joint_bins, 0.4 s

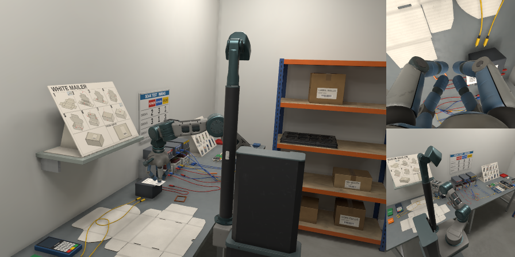R joints -31 -79 41 67 43 65 36, 167 567 170, 27 11 -96, 80 53 29, 18, tips 0 -19 157, 19 0 158, 0 19 158, -18 0 157. Torso joints 583. Base. Camera -1210 -106 731, 92 33 -20, 35 -94 3

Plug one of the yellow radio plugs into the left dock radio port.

115 144 172 108 127 72 152 30 128 128 128 128 128 128 128 128 128 128 128 128 128 128 128 128
